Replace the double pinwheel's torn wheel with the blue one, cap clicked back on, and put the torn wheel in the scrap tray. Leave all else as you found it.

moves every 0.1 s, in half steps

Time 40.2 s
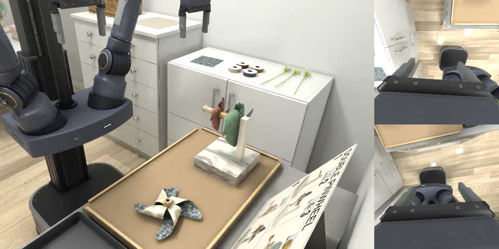C531 R430557447500600500432500426110e358529453 L507570519500600500432500426110e449531568

R498498500 L498498500
B504497503
B513491512
R498502498 B526482524
B539474535
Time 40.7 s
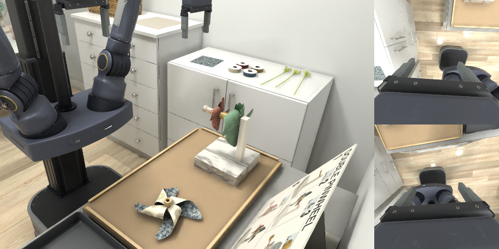C531 R434557443500600500435500424110e362529446 L508570518500600500435500424110e449531564

B547469541
L500500496 B548468543
B547469543
B541473538
B531480528
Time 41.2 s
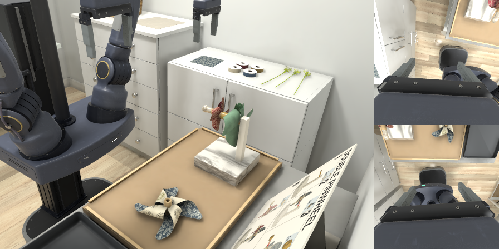C531 R455558422500600500448500415110e382529417 L517570508500600500448500415110e450531547

B517489515
hold
hold
hold
hold
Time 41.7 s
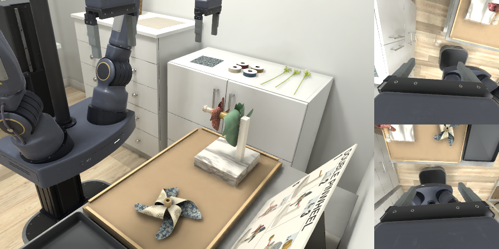C531 R457557422500600500449500414110e386529413 L517570508500600500449500414110e451531544

hold
R498498500
hold
hold
hold
R512520501499496492460 L496510478500500500460
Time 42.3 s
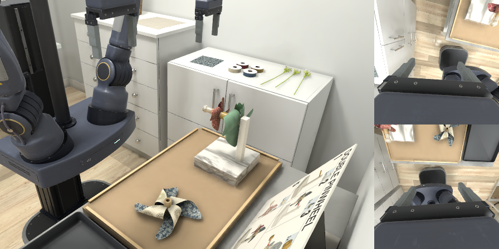C531 R458557421500600500449500414110e386529413 L518570508500600500449500414110e451531544

R528542502495492484460 L494522451500502500460
R542562503492490475460 L492536423500504500460
R552576506490486469500 L492544403500504500460
R558584507491484465460 L490546395500504500460
R560584507491484465460 L490546393500504498465
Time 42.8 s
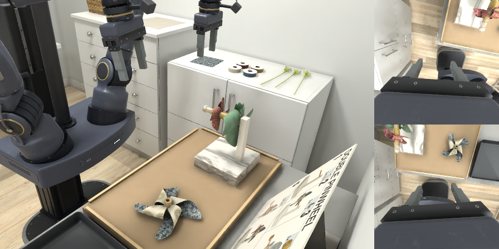C531 R469574423521598495459504409067e381529412 L517579488499600501447500415064e457531538

R559584509491486465469 L491544391498506498500
R558582509491486465500 L490540393498508500500
R558584509491484465500 L490536393498508500500
R558586507489484465500 L491536391500508500500
R558586507489484463500 L492538395500508500500
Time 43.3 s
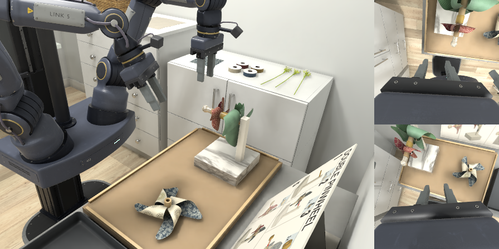C531 R485596424550586491473506404036e381529411 L515590460500600501442500419043e468534522

R554580508491486465500 L493538407498508500500
R543568509492488471500 L497532442
R535554511494490475500 L500526476
R531546509494490477500 L502524494
R528542506495492482500 L502520498
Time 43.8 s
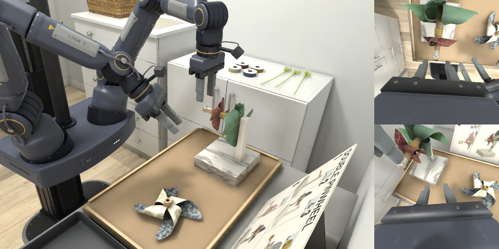C531 R496613426571570492485505401036e391529414 L515599446500600500439500421043e473538512

R522534506497492486500 L502510500
R514528505497494490500
R514528505495494490500
R516528503497496490500
R518526503497496488500
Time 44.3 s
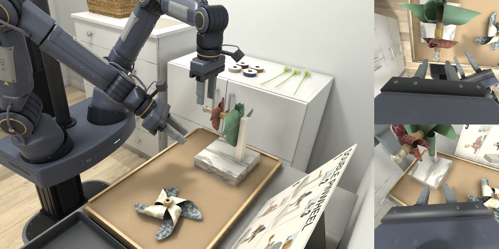C531 R501622427578563494491503400036e401531415 L515600446500600500439500421043e473538512

R522528504497494486500
R538544505493492481500
R550550506494490479500
R550538506497494486500e568560449
R538514503e538536473
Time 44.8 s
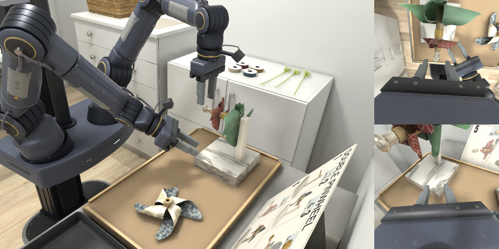C531 R512633428586552497497500400036e418544402 L515600446500600500439500421043e473538512

R518502501e517516491
R504500500500498498500e506504498
Re502502500
hold
hold
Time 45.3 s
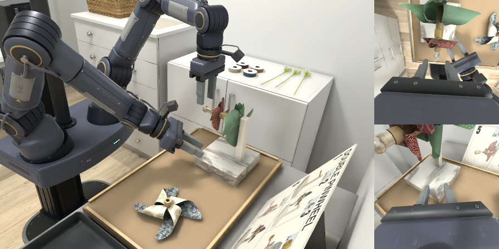C531 R514634429586551498497501400036e420546401 L515600446500600500439500421043e473538512

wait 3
R498496500
L496498500
hold
hold
L498498502
hold
R514502501 L500512502
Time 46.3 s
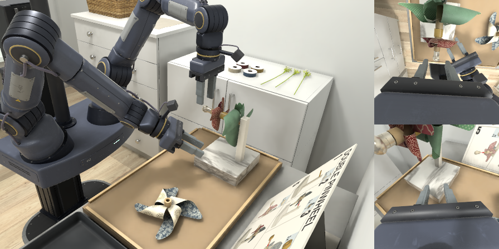C531 R514633428586551498497501400036e419545401 L515600446500600500439500421043e473538512

R534506499498502500500 L502532500500500498500
R552508498 L504544500
R558510499 L500544500
R548510500 L498528500
R528512498 L498512500
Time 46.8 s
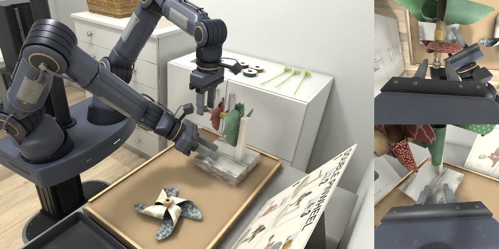C531 R526636428586551497497500400036e427550403 L516609446500600500439500421043e474539512

R510512499
R502514500
R498520500
R496530502
R496534502
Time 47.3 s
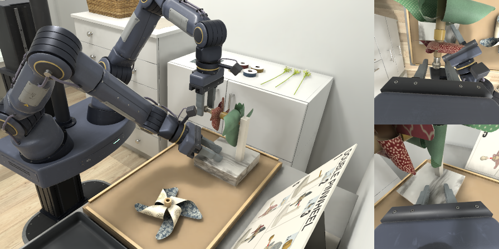C531 R528637428587549497496500400036e430553401 L515609446501600500439500421043e474539511

hold
hold
hold
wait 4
L500498500
hold
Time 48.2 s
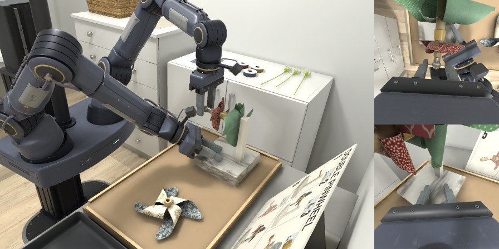C531 R529637428589546497496500400036e430554400 L515609446501600500439500421043e474539511

hold
L500498500500500500460
L500498500500500500460
L500498500500500500460
hold
L500500500500500500466
hold
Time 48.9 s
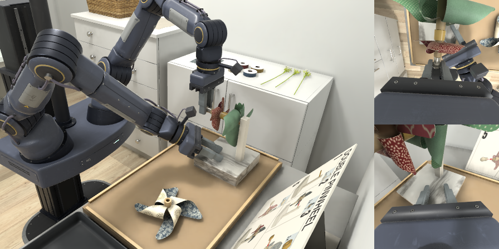C531 R529637428588546497496500400036e430554400 L516609446501600500439500421020e474539511

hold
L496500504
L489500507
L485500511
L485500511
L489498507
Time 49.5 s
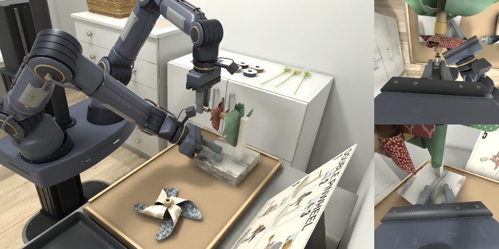C531 R529637428588546497496500400036e430554400 L513609447501600500439500421019e473538513

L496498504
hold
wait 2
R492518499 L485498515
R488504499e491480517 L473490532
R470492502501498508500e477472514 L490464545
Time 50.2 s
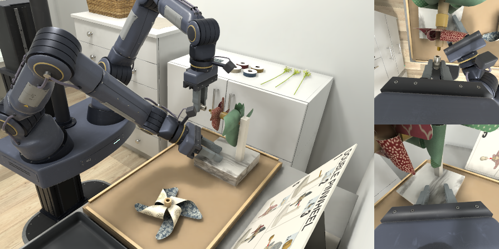C531 R528637428587549497497500400036e429553401 L510609450501600500439500421019e470536517

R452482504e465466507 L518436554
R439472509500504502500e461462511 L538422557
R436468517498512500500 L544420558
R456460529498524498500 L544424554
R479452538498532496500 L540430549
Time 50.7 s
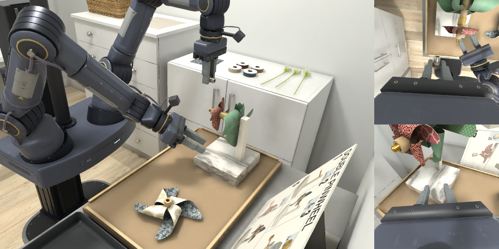C531 R515630431586550490489500401036e420543407 L519590464500600500439500421020e468534524

R491446543498536494500 L533444541
R493446544496538494500 L522462528
R491448541496538496500 L509480513
R491448541498538496500
R489448539498536494500
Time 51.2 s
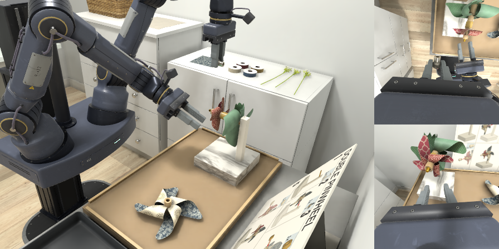C531 R513616442580545461457499410036e422538425 L524581471500600500439500421019e468535525

R489450537498534494500
R498462524498528496500
R509474507498520498500
hold
R502494498
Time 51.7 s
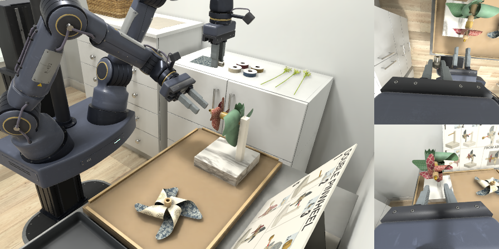C531 R513608447572543445439500421036e425539434 L524581471500600500439500421019e468535525

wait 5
R498500498 L496500500
hold
hold
R496500500
hold
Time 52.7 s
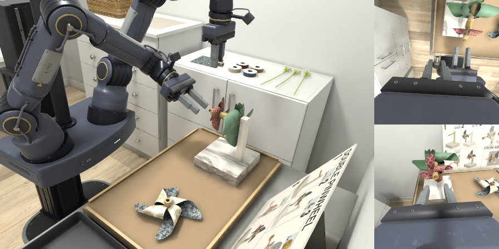C531 R513608447572542445439500421036e425539434 L524582471500600500439500421019e468535525

R500500498
R511498491
R524500482500502498500
R528500476
R526498478
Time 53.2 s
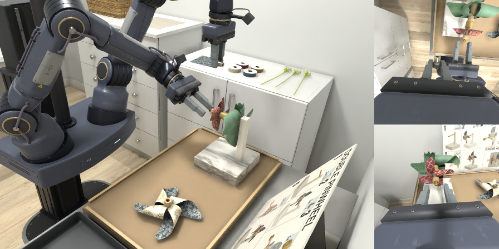C531 R518608444572542444438500421036e427541433 L524582471500600500439500421019e468535525

R519496483
R513498487
R507500491
hold
R498498500
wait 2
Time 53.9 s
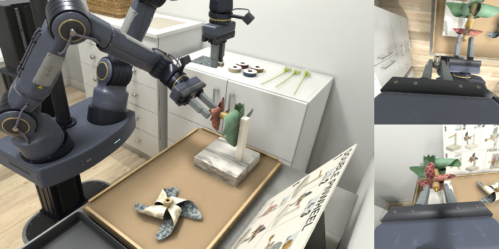C531 R521608441572542444439500421036e428541432 L524582471500600500439500421019e468535525

hold
R498498500500500500464
hold
hold
hold
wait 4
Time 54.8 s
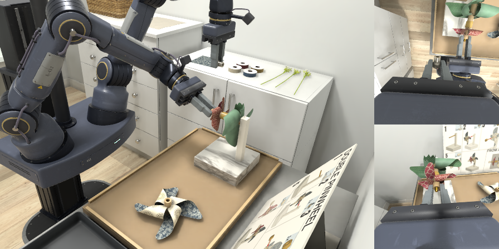C531 R521608441572542444439500421017e428541432 L524582471500600500439500421019e468535525

R479498514
R457498531
R443498542 L496498500
R438500543
R439504531508502507500
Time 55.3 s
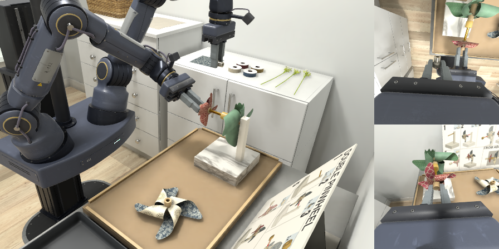C531 R511608448572542444439500421017e424539435 L524582471500600500439500421019e468535525

R443510516517504515500
R454514494524506522500
R461518481528506524500
R466518475528506526500
R468516473528506526500
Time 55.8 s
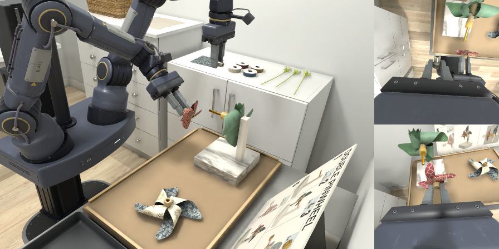C531 R500612447560565452435504424017e417535427 L524582471500600500439500421019e468535525

R470516476530508526500
R470516476530508526500
R472518476530506526500
R474520474530506526500
R478522474530506526500
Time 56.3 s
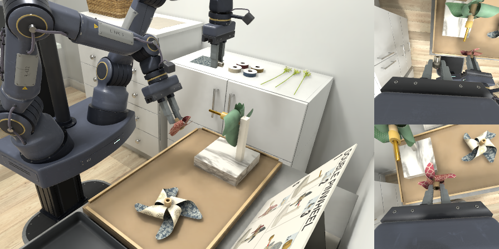C531 R493616441541585468429507429017e413536415 L524582471500600500439500421019e468535525

R480520476528508526500
R482520474528508526500
R486522477530506526500
R488524475530506526500e520532453
R490526475530506526500
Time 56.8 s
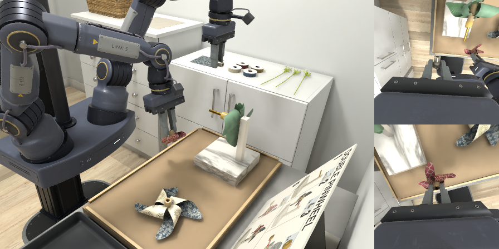C531 R489622435517598490424507436017e414541404 L524582471501600500439500421019e468535525

R494526475528506526500
R496526476528508526500
R496524476528508526500
R496524476530506526500
R498524478530506526500
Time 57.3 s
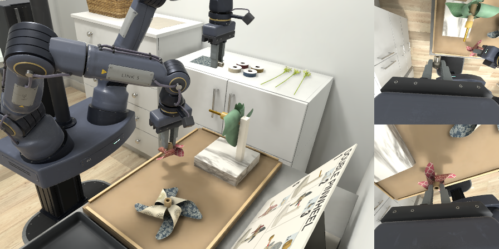C531 R488630428491598519418503443017e422551394 L524582471501600500439500421019e468535525

R498528478528506526500
R497536482521506520500
R497542488513504513500
R498536496
R498526500502500502500
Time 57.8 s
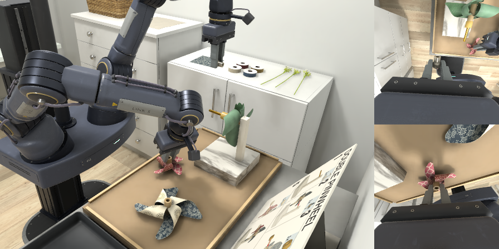C531 R488639424477591535416499446017e428562389 L524582470501600500439500421019e468535525

R498514500
R498504500
hold
hold
R498502500500500500519
hold
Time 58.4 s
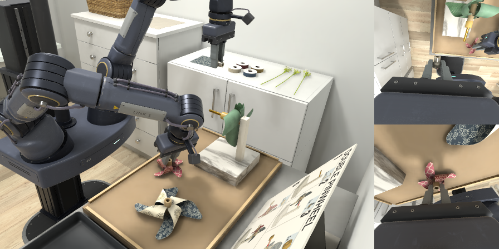C531 R488640424476590535416499446017e429563389 L524582471501600500439500421019e468535525

hold
R498500500
hold
hold
R500486502498500498500
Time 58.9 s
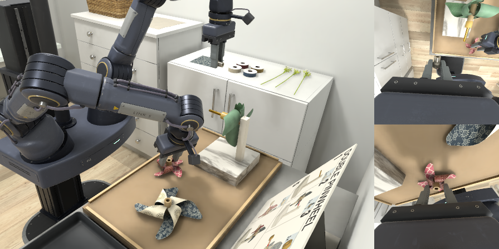C531 R488641424476591535416499446036e429563389 L524582470501600500439500421019e468535525

R500464502e492490501
R504454506493498491500
R511460513481496482500
R516468521474494476500
R518476522472494476500
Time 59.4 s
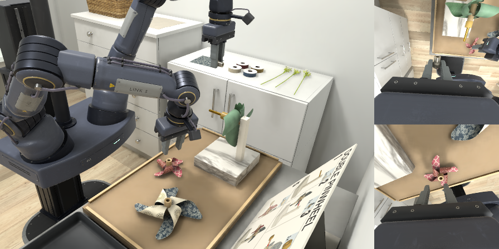C531 R491631427488597522418502443036e425555393 L524582471500600500439500421019e468535525

R519480520472494476500
R519482520472494474500
R519480520472492474500
R519478520472492474500
R519478520472494474500
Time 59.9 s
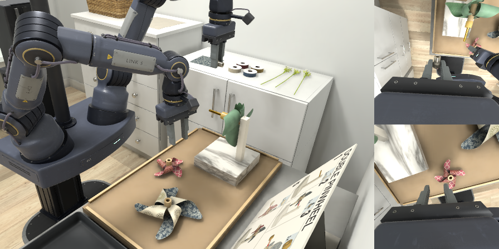C531 R497627432510599497422506437036e422546403 L524582471500600500439500421019e468535525

R517478519472494474500
R517478519472494476500
R519478520472494476500e497482536
R519478520472494476500e499486534
R517476519472494474500
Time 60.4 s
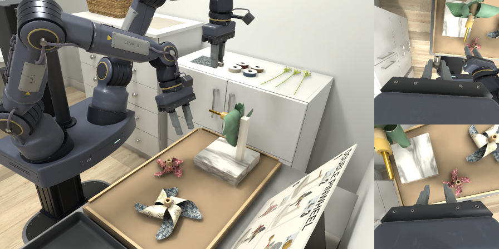C531 R502621437533591474428506431036e420540413 L524582471500600500439500421019e468534525

R516476521472492474500
R517476519472492474500
R517476519472494474500
R516474521472494474500
R516474521472494474500
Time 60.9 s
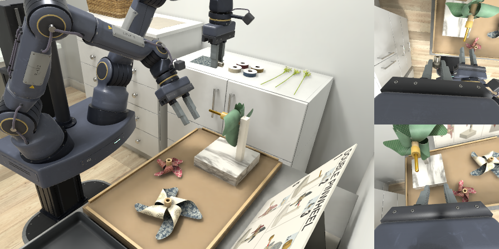C531 R506615442555571456433505426036e420537424 L524582471500600500439500421019e468535525

R516474521472494476500
R514474521472494476500
R514472521472492474500
R517474515474494476500
R522482504481496482500
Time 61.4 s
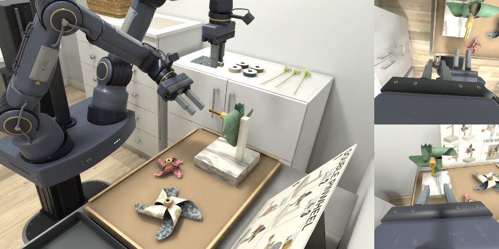C531 R511609447569548446438501422036e422537435 L524582471500600500439500421019e468535525

R520488498489498489500
hold
hold
hold
R498498500
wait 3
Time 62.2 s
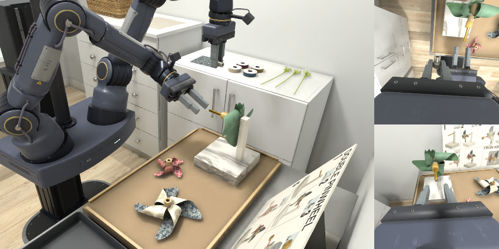C531 R514608447572542444439500421036e423538437 L524582471500600500439500421019e468535525

R513498487500498500500
R530498474
R545500463
R549498462
R545498463
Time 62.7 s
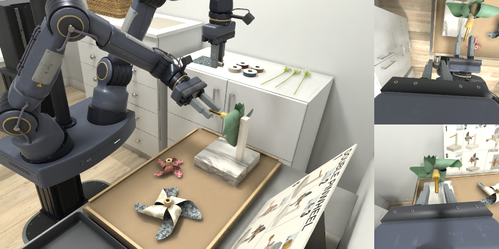C531 R523608439572542445439500421036e427540434 L524582471501600500439500421019e468535525

R537498469
R528498474
R519496483
R509498491
R500498496
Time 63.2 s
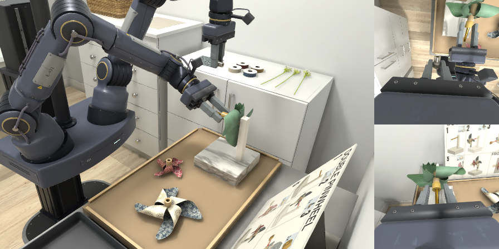C531 R529608435572542445439500421036e429543432 L524582471500600500439500421019e468535525

hold
hold
hold
hold
R498498500500500500464
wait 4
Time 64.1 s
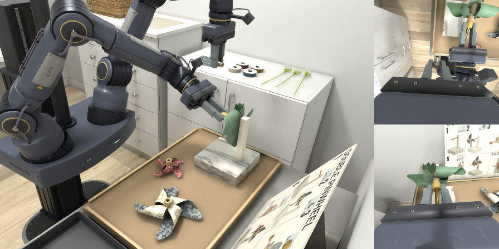C531 R529608435572542445439500420021e429543432 L524582471500600500439500421019e468535525

hold
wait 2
R479498514
R459498531
R445498542
R440500543
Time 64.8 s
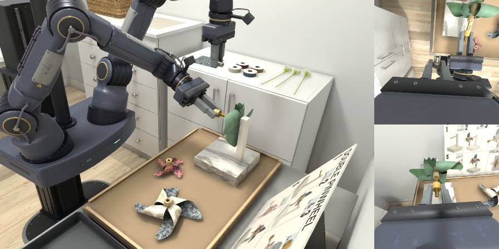C531 R523608440572542445440500420021e426540434 L524582471500600500439500421019e468535525

R438500543e481488511
R437502539504502502500
R443514512513506511500
R449524484523508518500
R457530462528508522500
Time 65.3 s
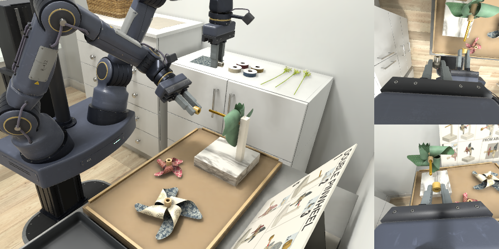C531 R508611445567551447437502422021e420537433 L524582471500600500439500421019e468535525

R461530459530508524500
R463530459530508524500
R463530459530508524500
R463530459532510525500
R461530461532510525500
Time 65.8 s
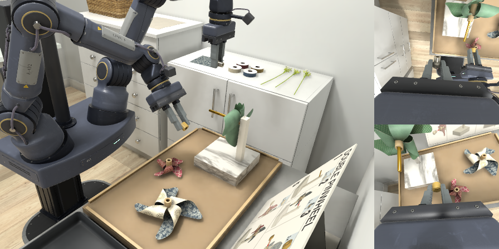C531 R500618436552575458431507428021e414535419 L524582471500600500439500421019e468535525

R461528461530508524500
R461526463530508524500
R461526465530510524500
R461526465530510524500
R461526467530508524500
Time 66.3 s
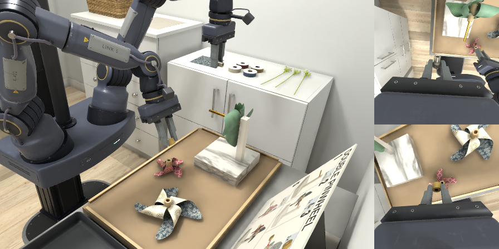C531 R489626425528594480423510437021e409537407 L524582471500600500439500421019e468535525

R458526469530508524500
R458524469530508524500
R458522469530508524500
R458522471530508524500e498526452
R460522473530510524500
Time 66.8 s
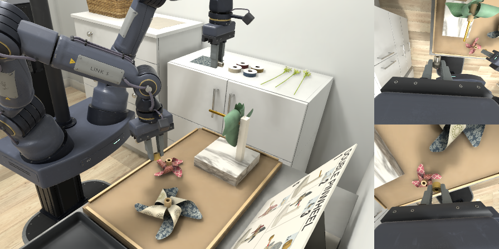C531 R479633417506600505416508446021e406541396 L524582471501600500439500421019e468535525

R460522473530510524500
R458520471530508524500
R458520471530508524500
R460522473528508524500
R470532480523506518500
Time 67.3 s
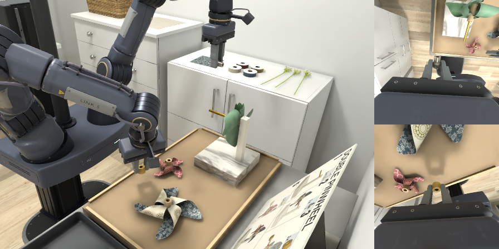C531 R469638409486594532411502454021e407549386 L524582470501600500439500421019e468535525

R481540488513504511500
R490538495506502506500
R496526500
R498512500
hold
